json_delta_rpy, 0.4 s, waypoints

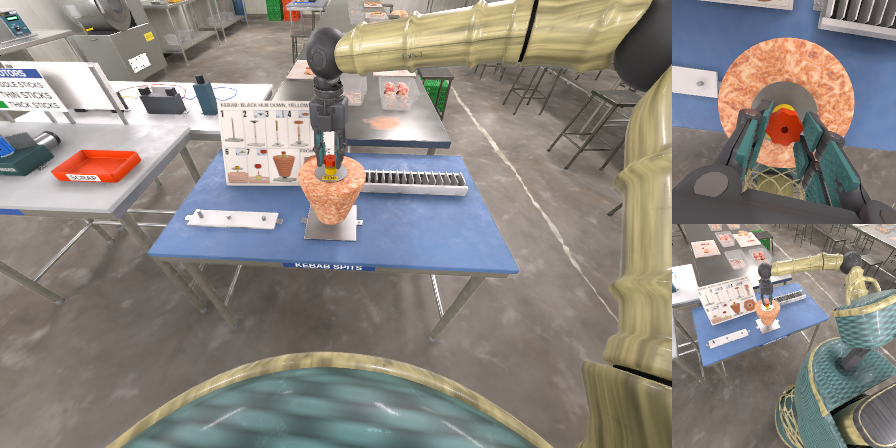R 709 86 952, 0 -1 -100, -11 -99 1, 36. Base. Head 6 47. Camera 128 8 1316, 68 7 -73, 11 -99 0

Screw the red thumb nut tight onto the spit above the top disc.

{"arm": {"position": {"x": 3.5, "y": -0.1, "z": -0.3}, "rotation": {"roll": 0.3, "pitch": 0.4, "yaw": -49.3}, "grip": 0.23}}
